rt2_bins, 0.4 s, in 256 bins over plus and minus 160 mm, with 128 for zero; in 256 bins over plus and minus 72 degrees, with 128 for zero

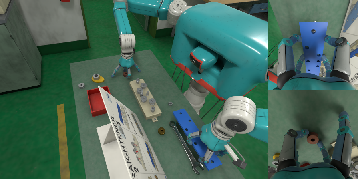R 356 -285 14, 1 -1 -100, 24 97 -1, 37, tips 0 -25 123, 82 0 119, 0 25 123, -82 0 119. L 391 265 119, 0 -1 -100, 85 52 0, 72, tips 0 43 123, 42 0 123, 0 -43 123, -42 0 123. Base. Camera 724 286 640, -40 -53 -75, -83 56 5

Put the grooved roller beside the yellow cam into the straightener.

0 128 128 155 128 128 128 177 128 128 128 131 128 125 128 128 128 125 128 125 128 128 128 128 128 128 139 128 128 128 128 128 128 128 128 128 128 128 128 128 128 128
